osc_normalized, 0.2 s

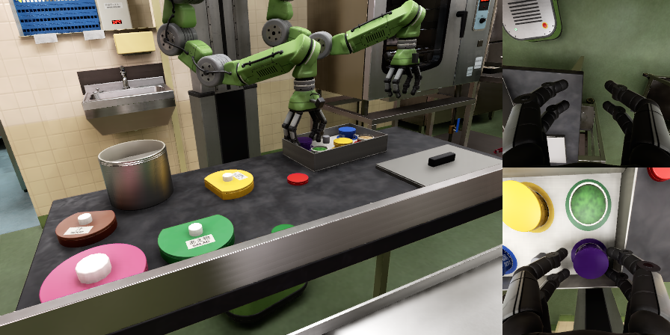R 420 -16 54, 1 0 -100, -14 -99 0, 57, tips 18 -35 147, 18 38 147, -18 39 146, -18 -35 147. L 428 441 125, 0 0 -100, 14 99 0, 54, tips 19 35 147, 18 -35 146, -18 -35 146, -18 36 147. Base. Camera 1144 -657 376, -79 48 -39, 54 84 -7

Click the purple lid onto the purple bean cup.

[0.001, -0.003, 0.093, 0.000, 0.000, 0.000, 0.08, 0.000, 0.000, 0.000, 0.000, -0.009, -0.007, 0.000, -0.006, 0.007, 0.000, 0.000, 0.000, 0.000, 0.000, 0.000, 0.000, 0.000, 0.000, 0.15, 0.000, 0.000, 0.000, 0.000, 0.000, 0.000, 0.000, 0.000, 0.000, 0.000, 0.000, 0.000, 0.000, 0.000, 0.000]
